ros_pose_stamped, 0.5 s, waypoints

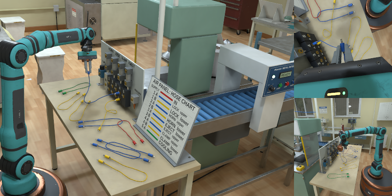R 611 80 242, -20 -33 -92, -87 50 1, 11. Camera -533 -1411 984, 68 59 -44, 68 -73 5
pose: {position: {x: 0.6110, y: 0.0803, z: 0.2422}, orientation: {x: 0.491, y: -0.849, z: 0.094, w: 0.169}}
gripper: {position: 0.0115}

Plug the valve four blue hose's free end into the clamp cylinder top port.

pose: {position: {x: 0.6388, y: 0.0367, z: 0.2773}, orientation: {x: 0.830, y: -0.519, z: 0.174, w: 0.108}}
gripper: {position: 0.0000}
